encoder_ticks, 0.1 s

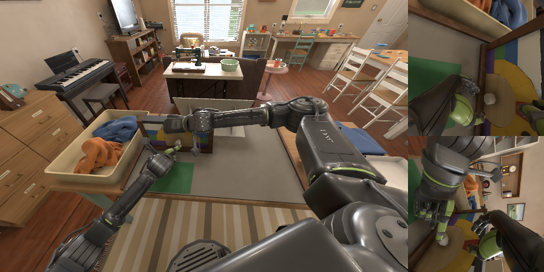R joints 86 39 -99 106 34 -36 12, 575 -57 963, 66 -8 -74, 27 95 14, 27, tips 15 25 125, 24 68 125, 7 68 125, -10 40 66, -22 39 60. L joints 35 11 -55 96 6 -71 167, 554 -46 858, 63 -71 -31, -30 -59 75, 45, tips 15 -17 124, 24 -77 125, 6 -77 125, -10 -40 66, -22 -39 60. Torso joints 410. Base. Head -20 45. Camera 100 -29 1387, 66 -24 -71, -34 -94 0
3031,2494,927,3257,2438,1639,2180,27,15,25,125,24,68,125,7,68,125,-10,40,66,-22,39,60,2447,2176,1421,3141,2119,1235,3950,45,15,-17,124,24,-77,125,6,-77,125,-10,-40,66,-22,-39,60,410,0,0,2048,1821,2560

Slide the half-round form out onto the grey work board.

3032,2494,926,3256,2439,1639,2180,27,15,26,125,24,68,125,7,68,125,-10,40,66,-21,39,60,2439,2162,1431,3131,2098,1236,3955,46,15,-17,124,24,-77,125,6,-78,125,-10,-41,66,-21,-39,60,409,0,0,2048,1821,2560
